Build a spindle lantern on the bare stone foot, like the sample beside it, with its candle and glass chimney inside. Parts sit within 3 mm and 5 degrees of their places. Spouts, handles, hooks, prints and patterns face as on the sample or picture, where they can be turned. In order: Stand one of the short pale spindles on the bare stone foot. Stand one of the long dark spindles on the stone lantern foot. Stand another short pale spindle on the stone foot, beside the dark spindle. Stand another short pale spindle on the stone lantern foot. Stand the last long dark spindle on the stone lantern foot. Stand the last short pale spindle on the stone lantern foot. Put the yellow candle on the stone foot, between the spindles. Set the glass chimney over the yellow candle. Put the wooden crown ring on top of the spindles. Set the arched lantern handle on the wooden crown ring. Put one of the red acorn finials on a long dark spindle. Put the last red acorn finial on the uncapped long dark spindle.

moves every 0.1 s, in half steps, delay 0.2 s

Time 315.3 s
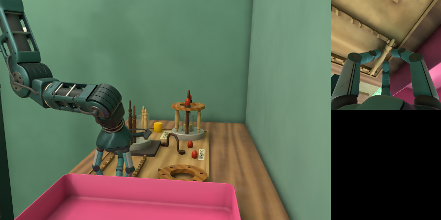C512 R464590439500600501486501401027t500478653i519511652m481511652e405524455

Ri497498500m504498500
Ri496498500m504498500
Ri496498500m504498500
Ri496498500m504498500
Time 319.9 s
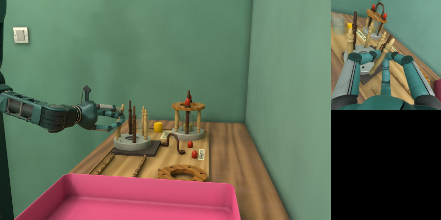C512 R458562503586514549548505413006t500478652i505503651m495503652e359529477

R495508511504494486500
R497504503
hold
hold
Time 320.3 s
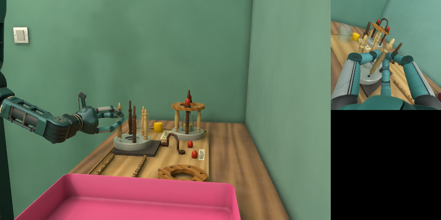C512 R457563508585500553553501415006t500478652i505503651m495503652e362530475

R500500500
hold
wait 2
R501508502498500499500
R501514502496500501500
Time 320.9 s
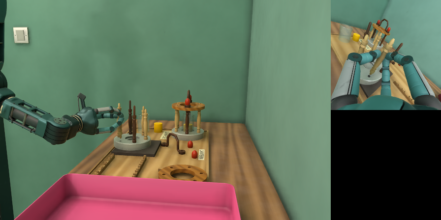C512 R457563508585500553553501415006t500478652i505503651m495503652e362530475

R501516502
R502518501
R500518500
R500516500
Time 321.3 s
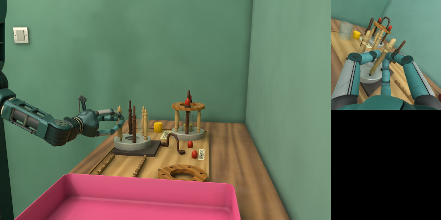C512 R457566509585502553553499415006t500478652i505503651m495503652e363530475

R500522500
R499528502
R499532502
R498534501
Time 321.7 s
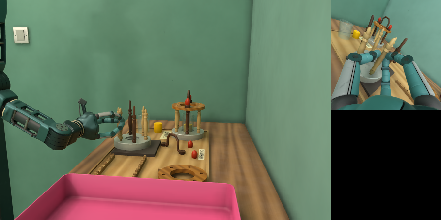C512 R458568508585499553553500415006t500478652i506503651m495503652e366531474

R498534501
R498532501
R498532501
hold
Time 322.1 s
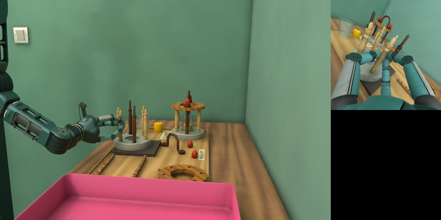C512 R458570508585498553553500415006t500478652i506503651m496503652e368531474

hold
R499516504
R499502502t500520490i477487482m524486480
R499502502t500507497i491495495m509495494
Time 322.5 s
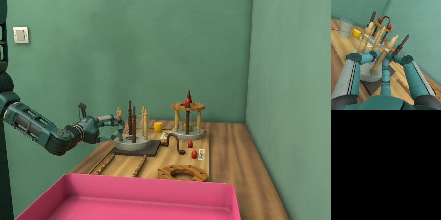C512 R458570508585499553553500415006t500478652i506503651m495503652e367531474

R500504500t500499500i501500500m501500500
R498504499t500499500i501501500m499500500
Rt500499500i502501500m499501500
Rt500499499i501501499m499501499
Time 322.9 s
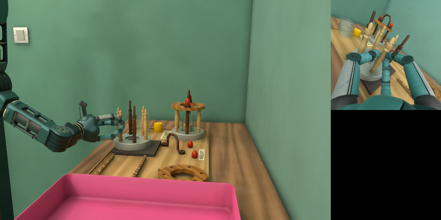C512 R457570508585501553553500415010t500475652i507504652m494503653e366531474

Rt500495500i506503500m494503499
Rt500490500i514508501m484509499
Rm479512499
Rt500496500i510506501m486508501
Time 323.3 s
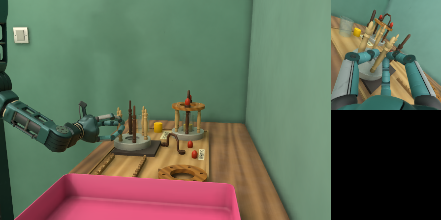C512 R457570509585502553553500415021t500470652i513507651m489507651e365531474

Rt500502500m495503501
Rt500504500
Rt500505500i501501500
Rt500505500
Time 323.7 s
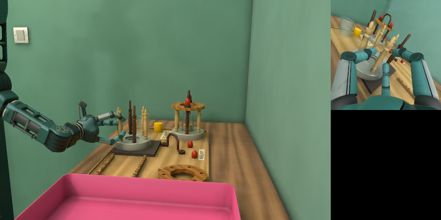C512 R457570508585502553553500415041t500468652i522513652m476514652e365531474

hold
R498500499t500498500i505503500m496502500
R489498493t500495500m495503500
R484494490i505503500
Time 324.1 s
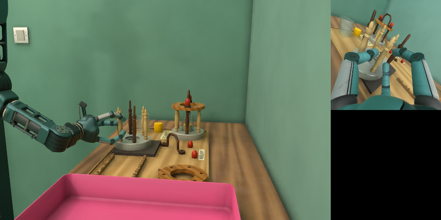C512 R457570508585502553553500415038t500472652i524514652m476514652e365531474

R491478496
R503460503499500502500
R517438513499500504500
R527418522497502505500
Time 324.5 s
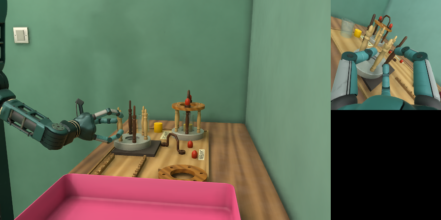C512 R456565508585503553553500415049t500467652i528516653m472516652e361530476

R532408529496502509500
R533406533495502511500
R534408538494502515500
R534410544493504521500
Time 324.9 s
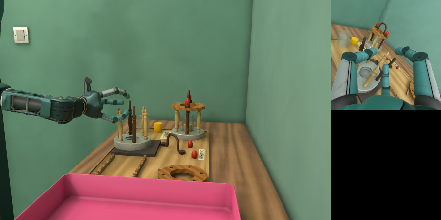C512 R463544514585512551552500414049t500467652i528516653m472516652e358529473

R536414551489506526500
R538420553488506530500
R536430553489506534500
R533442554487506534500
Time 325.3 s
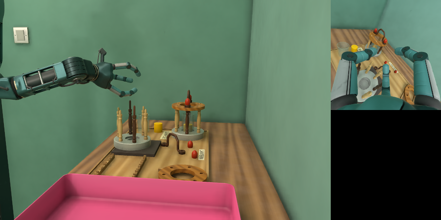C512 R470528524583530547548503412049t500467652i529516653m472516652e369531471

R530454553487506534500
R528460551487508536500
R526468550487508536500
R524474550487506534500
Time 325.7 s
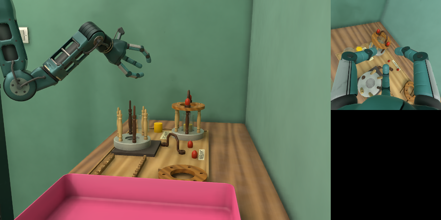C512 R477517535574555538542506410049t500467652i529516653m472516652e394529479

R522478549487506534500
R522482549487508536500
R522488549487508536500
R520492549487506534500
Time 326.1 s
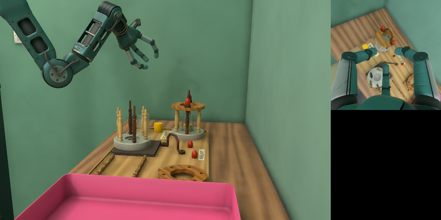C512 R482513546559576528535507407049t500467652i529516653m472516652e415519493

R520496551485506533500
R520500551485506533500
R518506550488506532500
R517514552488506532500
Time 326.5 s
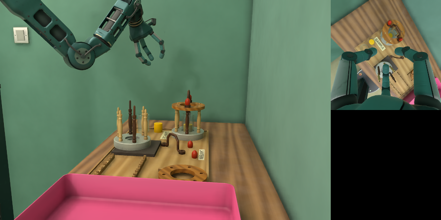C512 R486512557538591516529505404049t500467652i529516653m472516652e428505505

R517522552487506534500
R515528554488506532500
R512538549489506526500
R507546545492504523500
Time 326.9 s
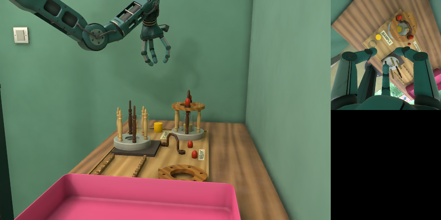C512 R489517568514599505523502403049t500467652i529516653m472516652e437489514

R503546536496504515500
R500540523498502508500
R499530510
R501512504500500500500
